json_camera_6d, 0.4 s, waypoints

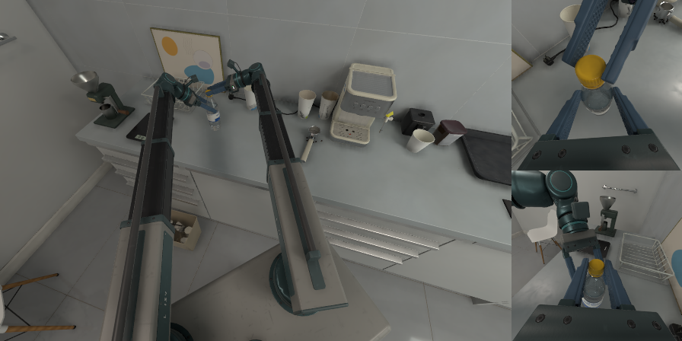R -215 -369 947, -93 20 30, 2 -80 60, 30. L -222 -316 1015, 59 14 79, 52 69 -51, 61. Camera 760, 0 -60 -80
{"right": {"position": [-0.215, -0.369, 0.947], "rotation": [-0.361, -0.563, -0.743, 0.025, -0.803, 0.596], "gripper": 0.030}, "left": {"position": [-0.222, -0.316, 1.015], "rotation": [0.619, -0.711, -0.334, 0.516, 0.689, -0.509], "gripper": 0.061}}

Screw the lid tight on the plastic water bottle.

{"right": {"position": [-0.215, -0.367, 0.947], "rotation": [-0.329, -0.677, -0.658, 0.417, -0.730, 0.542], "gripper": 0.000}, "left": {"position": [-0.222, -0.316, 1.014], "rotation": [0.618, -0.712, -0.333, 0.517, 0.687, -0.511], "gripper": 0.054}}
